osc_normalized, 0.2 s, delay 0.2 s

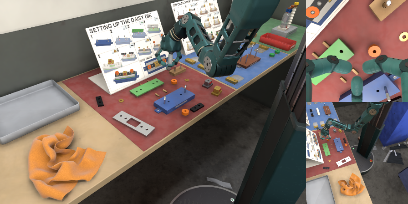R 353 -356 91, 7 0 -100, -96 27 -7, 20, tips 0 -18 137, 16 9 137, -16 9 137. Base. Camera 198 678 656, 17 -79 -59, -97 -23 3

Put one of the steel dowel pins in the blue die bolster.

[-0.044, -0.236, -0.079, 0.016, 0.028, -0.219, 0.73, 0.000, 0.000, 0.000, 0.000, 0.000, 0.000, 0.000, 0.000, 0.000, 0.000, 0.000, 0.000]
